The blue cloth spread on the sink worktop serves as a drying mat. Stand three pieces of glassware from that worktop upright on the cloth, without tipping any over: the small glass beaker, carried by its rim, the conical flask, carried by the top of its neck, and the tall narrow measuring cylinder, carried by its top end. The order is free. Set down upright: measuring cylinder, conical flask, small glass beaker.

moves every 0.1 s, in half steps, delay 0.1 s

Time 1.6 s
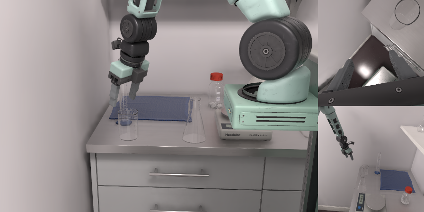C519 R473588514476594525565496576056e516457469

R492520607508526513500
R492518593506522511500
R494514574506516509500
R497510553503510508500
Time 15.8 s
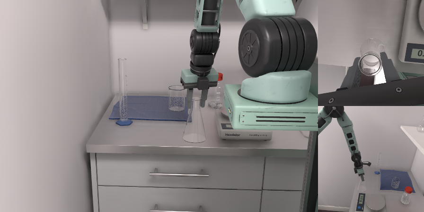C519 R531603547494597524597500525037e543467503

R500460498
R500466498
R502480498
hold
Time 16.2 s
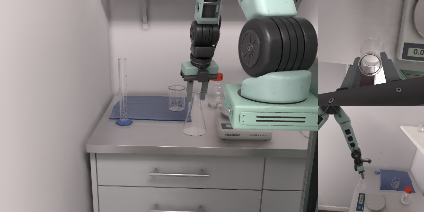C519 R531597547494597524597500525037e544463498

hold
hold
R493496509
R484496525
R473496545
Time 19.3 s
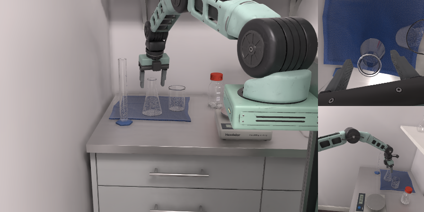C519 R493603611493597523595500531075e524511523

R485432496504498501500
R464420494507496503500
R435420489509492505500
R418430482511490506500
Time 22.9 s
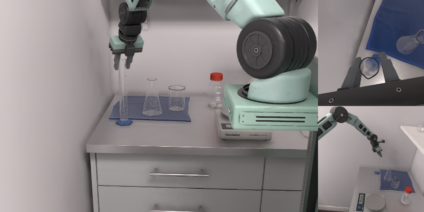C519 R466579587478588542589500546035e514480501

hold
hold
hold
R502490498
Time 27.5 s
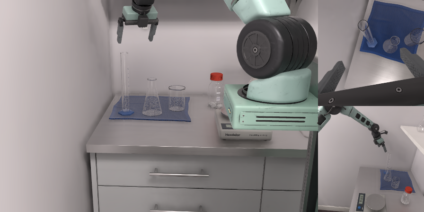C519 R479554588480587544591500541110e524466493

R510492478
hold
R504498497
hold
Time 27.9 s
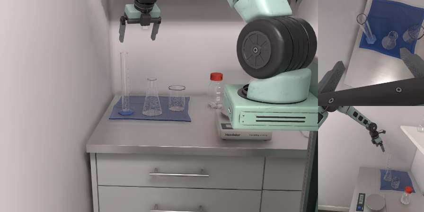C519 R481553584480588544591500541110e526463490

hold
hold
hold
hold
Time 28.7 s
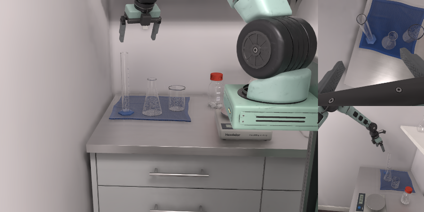C519 R481553584480588544591500541110e526463490

done
